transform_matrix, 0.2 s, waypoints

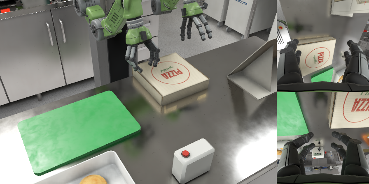R 520 -165 183, 37 5 -93, -1 100 5, 48, tips 18 -32 146, 18 32 146, -18 32 146, -18 -32 146. L 426 156 176, 44 -1 -90, 90 0 44, 126, tips 18 74 146, 18 -74 147, -18 -74 147, -18 74 147. Base. Camera 1278 -630 780, -67 39 -63, 50 87 0
right matrix: -0.928 -0.013 0.373 0.520 0.005 0.999 0.048 -0.165 -0.373 0.046 -0.927 0.183; gripper: 0.048; thumb: 0.018 -0.032 0.146; index: 0.018 0.032 0.146; middle: -0.018 0.032 0.146; ring: -0.018 -0.032 0.146
left matrix: 0.004 0.899 0.438 0.426 1.000 -0.001 -0.006 0.156 -0.005 0.438 -0.899 0.176; gripper: 0.126; thumb: 0.018 0.074 0.146; index: 0.018 -0.074 0.147; middle: -0.018 -0.074 0.147; ring: -0.018 0.074 0.147
base: 0.000 0.000 0.000

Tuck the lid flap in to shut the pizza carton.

done
